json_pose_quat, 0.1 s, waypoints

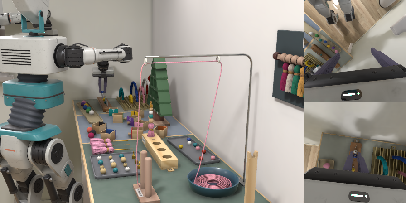R 612 -77 67, 32 23 -92, 57 -82 0, 17. L 420 180 289, 0 0 -100, 0 100 0, 128. Base. Camera -1427 -1182 548, 91 34 -23, 35 -94 0
{"right": {"position": [0.612, -0.077, 0.067], "rotation": [0.062, -0.934, -0.294, -0.191], "gripper": 0.017}, "left": {"position": [0.420, 0.180, 0.289], "rotation": [0.000, 0.000, 1.000, 0.000], "gripper": 0.128}, "base": [0.000, 0.000, 0.000]}

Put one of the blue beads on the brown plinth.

{"right": {"position": [0.612, -0.077, 0.047], "rotation": [0.062, -0.934, -0.295, -0.190], "gripper": 0.011}, "left": {"position": [0.420, 0.181, 0.289]}, "base": [0.001, 0.000, 0.000]}
